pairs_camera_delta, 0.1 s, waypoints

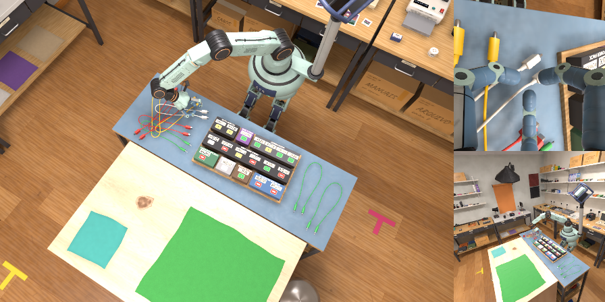R -153 -221 1799, 66 29 70, 38 68 -63, 24, tips 0 -20 132, 17 11 133, -17 10 133. Base. Camera 1626, 2 -38 -92

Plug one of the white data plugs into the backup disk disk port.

position x=+0 y=+1 z=+1 rotation rx=+0.1 ry=-0.1 rz=-0.5 grip=+1 thumb thumb_x=+0 thumb_y=+0 thumb_z=+0 index index_x=+0 index_y=+0 index_z=-1 middle middle_x=-1 middle_y=+0 middle_z=+0 | base forward=+0 left=+0 turn_left=+0.0
